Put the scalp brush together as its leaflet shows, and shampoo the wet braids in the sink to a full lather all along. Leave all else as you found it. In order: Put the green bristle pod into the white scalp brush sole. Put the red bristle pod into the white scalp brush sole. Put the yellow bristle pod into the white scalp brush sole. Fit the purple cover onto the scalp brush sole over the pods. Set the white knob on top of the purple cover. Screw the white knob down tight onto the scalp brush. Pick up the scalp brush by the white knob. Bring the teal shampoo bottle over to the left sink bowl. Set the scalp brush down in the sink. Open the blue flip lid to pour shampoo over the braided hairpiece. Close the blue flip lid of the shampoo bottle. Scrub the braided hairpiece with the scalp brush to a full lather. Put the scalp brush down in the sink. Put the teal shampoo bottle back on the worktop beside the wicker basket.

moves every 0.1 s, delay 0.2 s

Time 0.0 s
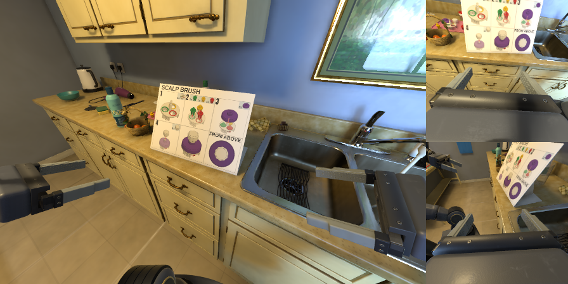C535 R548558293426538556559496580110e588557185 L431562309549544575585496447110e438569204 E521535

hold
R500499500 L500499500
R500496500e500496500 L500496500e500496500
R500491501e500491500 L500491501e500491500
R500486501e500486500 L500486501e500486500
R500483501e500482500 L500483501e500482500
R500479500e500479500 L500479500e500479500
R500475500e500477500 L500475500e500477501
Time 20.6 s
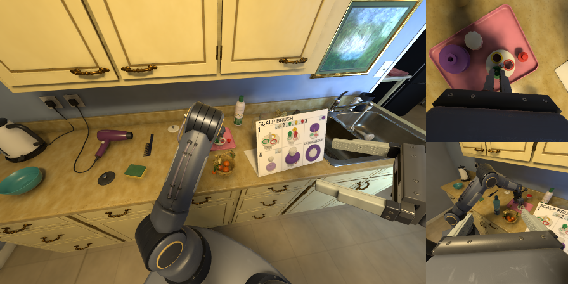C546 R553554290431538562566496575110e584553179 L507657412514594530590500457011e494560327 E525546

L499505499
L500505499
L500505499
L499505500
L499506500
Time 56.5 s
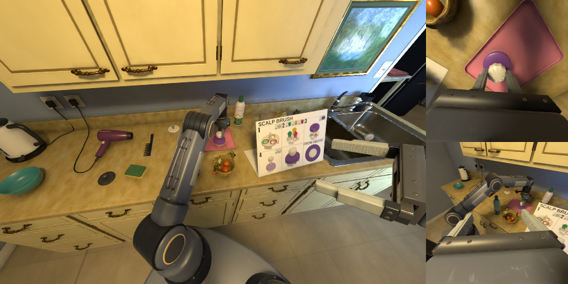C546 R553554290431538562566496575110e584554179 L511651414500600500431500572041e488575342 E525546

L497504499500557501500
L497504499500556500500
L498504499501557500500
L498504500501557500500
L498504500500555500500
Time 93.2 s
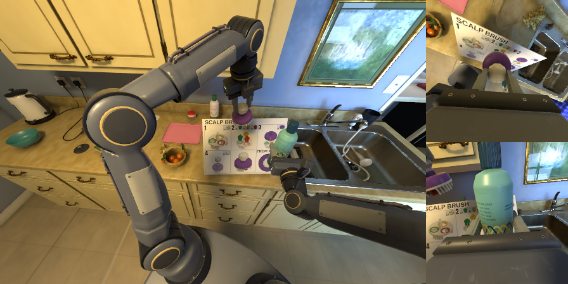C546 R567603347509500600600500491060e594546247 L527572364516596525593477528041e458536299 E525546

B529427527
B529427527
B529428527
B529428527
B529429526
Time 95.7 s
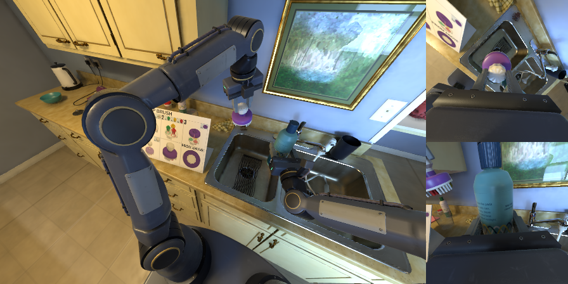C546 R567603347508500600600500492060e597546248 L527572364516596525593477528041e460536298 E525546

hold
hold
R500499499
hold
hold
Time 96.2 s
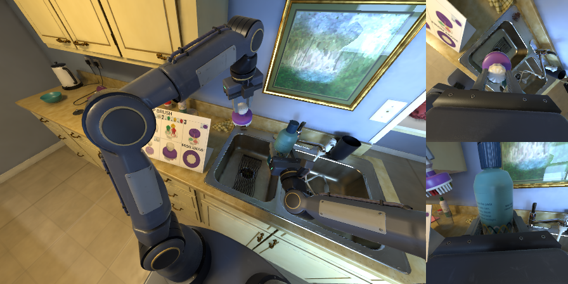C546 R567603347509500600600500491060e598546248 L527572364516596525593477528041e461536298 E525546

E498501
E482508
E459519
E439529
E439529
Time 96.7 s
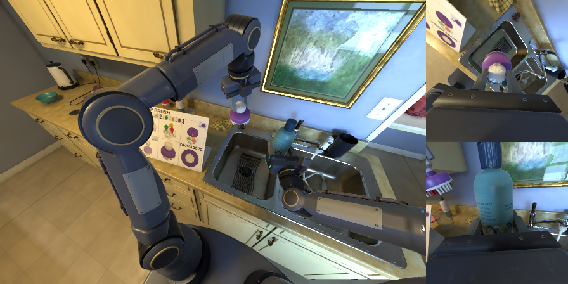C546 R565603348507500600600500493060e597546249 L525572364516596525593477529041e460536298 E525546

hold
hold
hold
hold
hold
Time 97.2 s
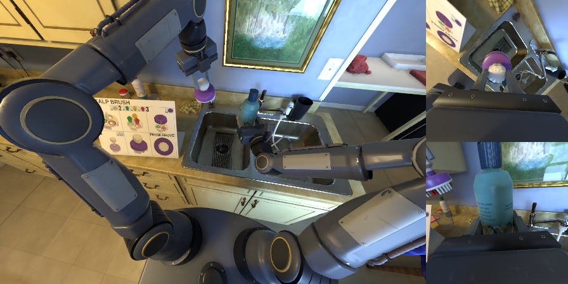C553 R534600362482500598598500518060e589543274 L491570368509596528583477551041e445534287 E510553

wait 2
L501515504499498500500
L503532510497495500500
L505546515496494499500
L506550517495493499500
L506553517495492499500
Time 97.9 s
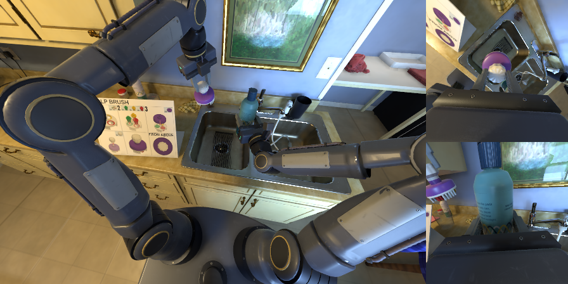C553 R533600362482500598598500518060e589543275 L491576370508596526581478555041e446534289 E510553

L506554518495492499500
L504555517495492499500
L503554516496491500500
L501555513496489501500
L499556511496488501500
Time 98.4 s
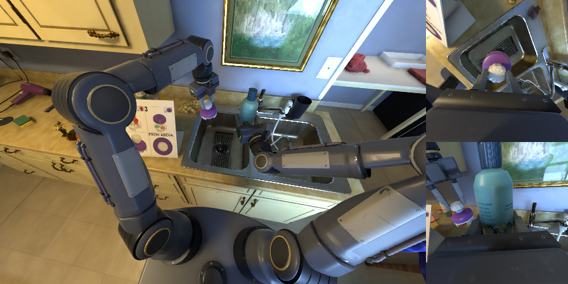C553 R533600362482501598598500518060e589543275 L494601379507598519573482566041e452539301 E510553

L498556510497487501500
L498557510497486501500e519520525
L499556510497487501500e520522526
L499555510497488501500e518526527
L498557509496490500500e515530529
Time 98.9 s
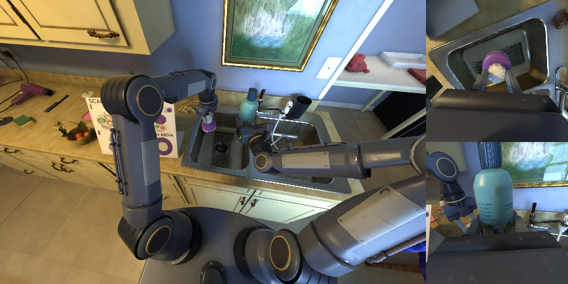C553 R533600362482501598598500518060e589543275 L494634386502599512556489582041e460547314 E510553

L498557509496493500500
L498554510496497500500
L499555509495498499500
L498547507496499499500
L497541505
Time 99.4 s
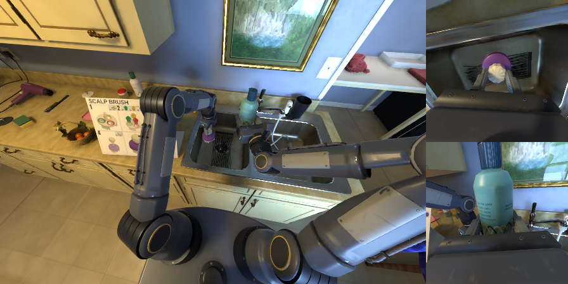C553 R533600362482501598598500518060e589543275 L494661391499600505543496590041e467563328 E510553

L496532503500500500500
L495528501
L495523501
L496522499
L497515499
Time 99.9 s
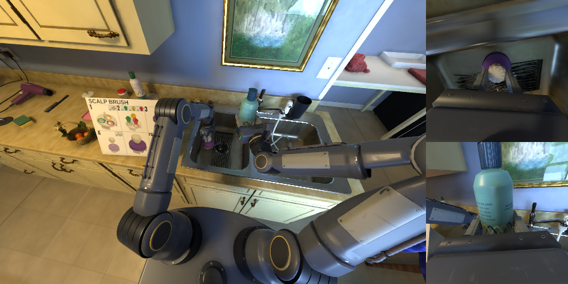C553 R533600362482501598598500518060e589543274 L492684395500600500542500591041e468577337 E510553

L498508499
L499503499
hold
hold
L500499499500500500500
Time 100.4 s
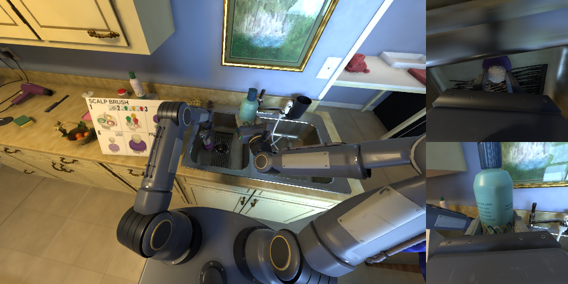C553 R533600362482500598598500518060e589543275 L491691395500600501542499591041e468582339 E510553

hold
hold
hold
L500499499
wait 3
L499499499500500500513
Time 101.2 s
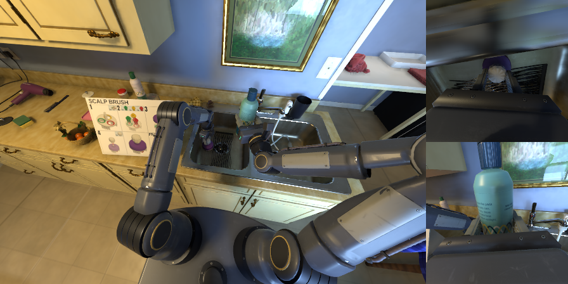C553 R533600362482500598598500518060e589543274 L491691395500600501542499591041e468581339 E510553

hold
hold
hold
R498501499500499500500 L500497499
R491509499500496500500 L500487498
R483519500500492500500 L501473497499501500500
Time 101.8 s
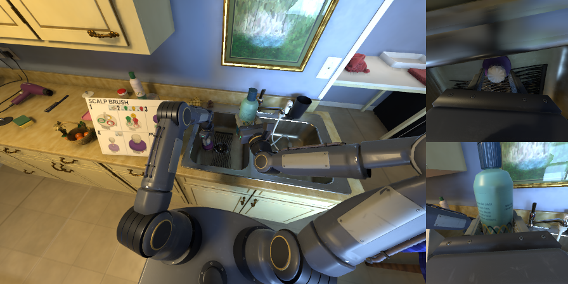C553 R533600362482500598598500518060e589543274 L491691395500600501542499591054e468581339 E510553

R476529500500488500500 L503457493498504499500
R472536500500487500500 L506445488498508498497
R470539498501490500500 L508438482497512497500
R470538498501495500500 L510437478496514496500
R472538498500503500500 L511436477496513496500
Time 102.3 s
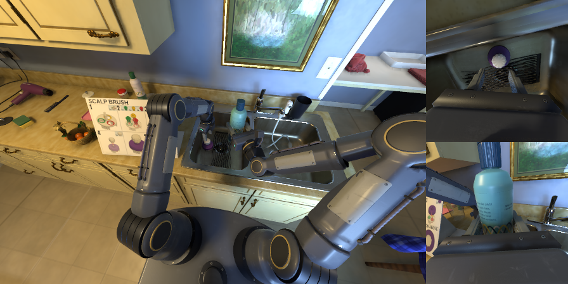C553 R523614363465501594594500535060e591553288 L492672392502600499549500587054e465571334 E510553

R476534498500509500500e464539549 L511437477496512497500
R482528497500511500500 L511437478497511498500
R487520497500508500500 L511436479498510498500
R494510497500505500500 L511437479498509498500
R498503498 L513436478497510498500
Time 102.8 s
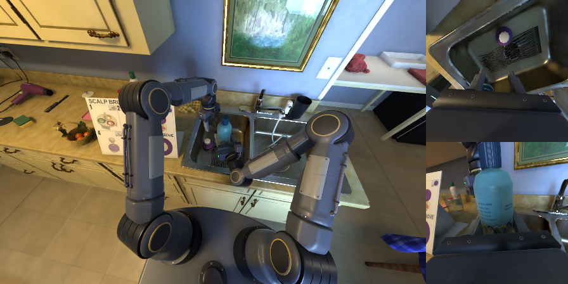C553 R511632362474500597597500526060e580573313 L498640381507599492567501575051e459555322 E510553

L513439476497510498500e501487483
L515443472497510497500e501488483
L517451465495511496500e499489485
L519458460494512494500e498490487
L516470465494511495500
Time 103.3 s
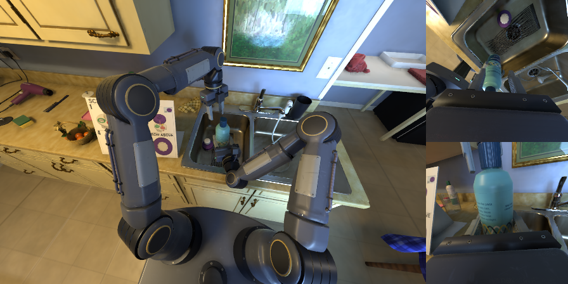C553 R510634362477500597597500523060e576577317 L505608368509599487579501562051e457545311 E510553

L512479473495508497500
L507488485497504498500
L503495493
R500498499500500500500
hold
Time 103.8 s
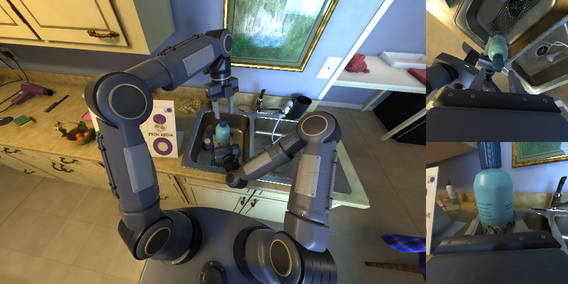C553 R510634362477500597597500523060e576577317 L511596355513597478587500550051e456542306 E510553

hold
hold
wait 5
L499507500
L499516501
R500499499 L500520501
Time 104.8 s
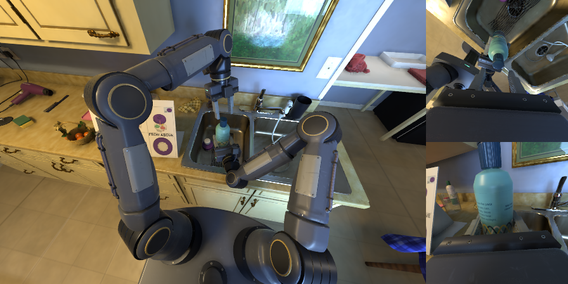C553 R510633362477500597597500523060e576577317 L511596355513596477587500550051e456542306 E510553

L500517500
L500509499
hold
L500500499
L500500499500501500473
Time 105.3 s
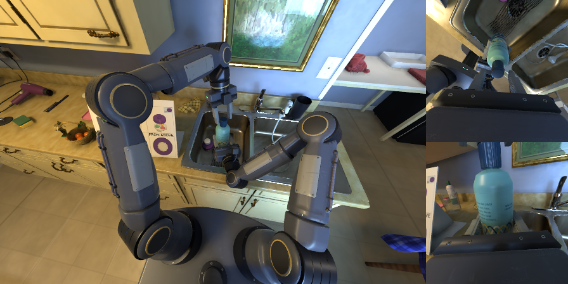C553 R510634362477500597597500523060e576577317 L511604356513596477587500550051e456542307 E510553

hold
hold
hold
hold
hold
hold
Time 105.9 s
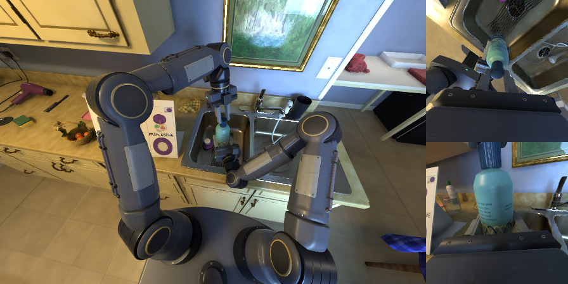C553 R510634362477500597597500523060e576577317 L511605356513596477587500549029e456543307 E510553

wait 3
L499499498
hold
hold
L499499498
L499498498
L500496497
L500495497
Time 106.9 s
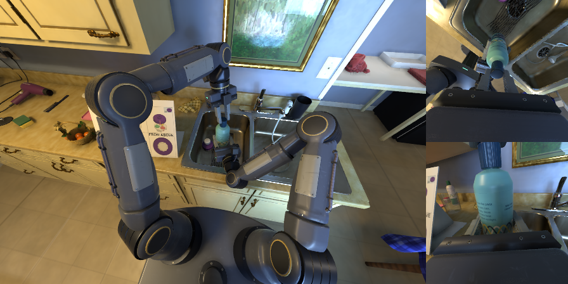C553 R510634362477500597597500523060e576577317 L511604356513596477587500549028e455542307 E510553

L501494496
L502493495
L502493494500500500500
L503493494501500500500
L502493494507500504500
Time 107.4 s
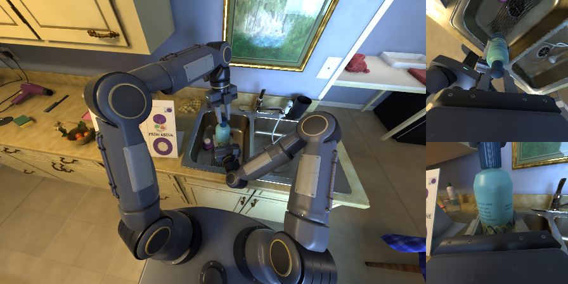C553 R510633362477499597597500523060e576577317 L511604355513597478587500549028e455542307 E510553

L502493495513500507500
L502496495516500509500
L502497496516500510500
L502498496517500510500
L501498496517500510500
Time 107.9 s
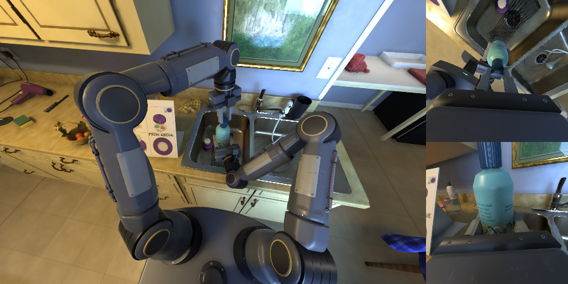C553 R510633362477499597597500523060e576577317 L512602354505600493587500550028e456539301 E510553

L501499496517500510500
L501499496516500510500
L502499496516500510500
L501500496517500510500
L501500496517500510500
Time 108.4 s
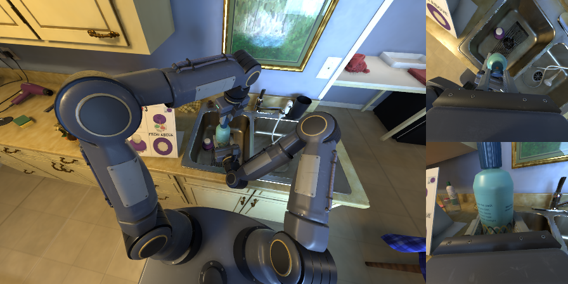C553 R510634362477499597597500523060e576577317 L513602353489597520587500550028e458535292 E510553

L501501496516500510500
L501501496516500510500
L501501496515500509500
L501501496513500508500
L500502497510500507500
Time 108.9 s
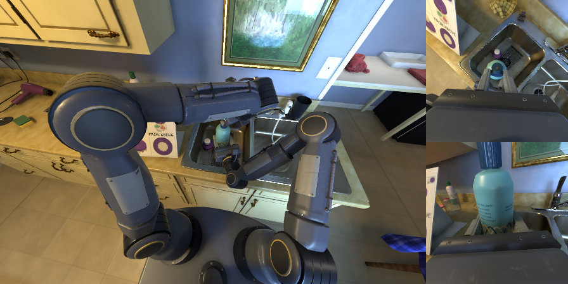C553 R510634362477500597597501523060e576577317 L513602352472582550587499550028e463533287 E510553

L500502497506500505500
L500502497503500503514
hold
hold
hold
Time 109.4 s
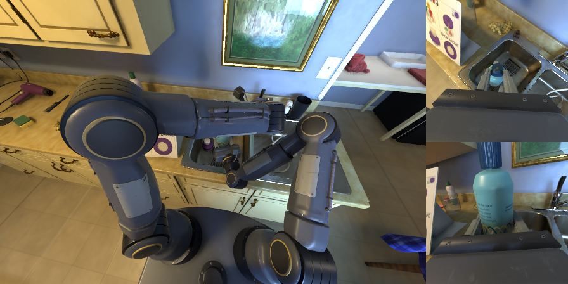C553 R510634362477500597597501523060e576577317 L514602351464569563587499550028e468533284 E510553

hold
L499499499500500500500
L499497499
L500490497
L502482495
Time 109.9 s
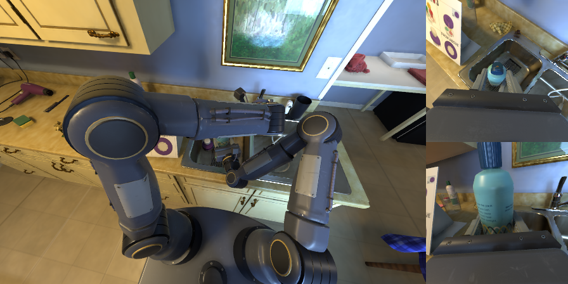C553 R510633362477500597597500523060e576577317 L514602351464568563587500550042e468533284 E510553

L503478494
L502480495
L501487497
L500495498
hold
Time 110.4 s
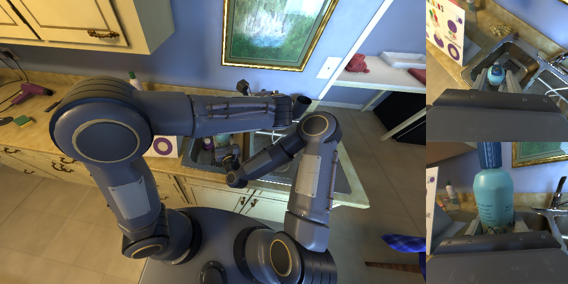C553 R510634362477500597597500523060e576577317 L515594350464569563587500550042e467533283 E510553

hold
R503498513502500492508 L485500500498500499500
R506498529504500483500 L469500502494500497500
R509498543506500475500 L454500504491500495500
R510499549507500471500e490485494 L447501504490500494500
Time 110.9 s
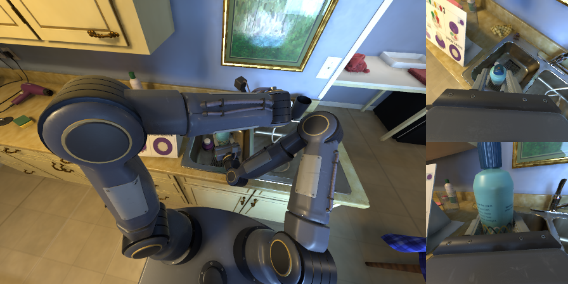C553 R511633366477500597597493523060e575576317 L511594350464570562587500550042e464532283 E510553

R512498553508500469500e487487496 L444501504489500493500
R512498552508500467500 L444501503488499493500
R509498543508500465500 L448501503487499493500
R507498534508500463500 L455501502487500493500
R505498529509500462500 L473500499486500491500
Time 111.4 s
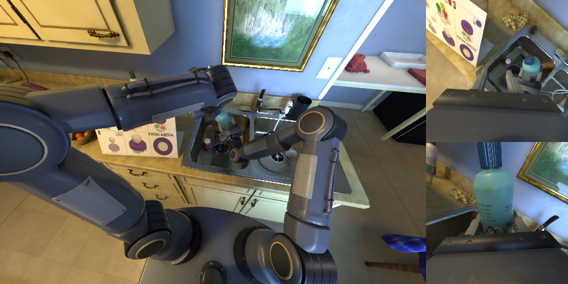C553 R516634389477500597583447520060e571570314 L487594352472583548587500550042e442532277 E510553

R505498528509500462500e473497502 L491500496485499491500
R505499528509500462500 L501500496490499494500
R506499528510500461500 L502500498496500498500
R505498528510501461500
R504498527509501461500
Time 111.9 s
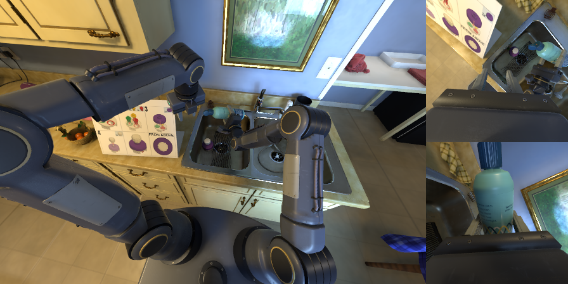C553 R519634407477501597526404507060e560568315 L475595352485595527586500551042e435532275 E510553

R504497524509500461500e472506503
R504498518509500462500e472506502
R503498514510500461500e472506501
R502498511509500462500e473507500
R502498510509500462500
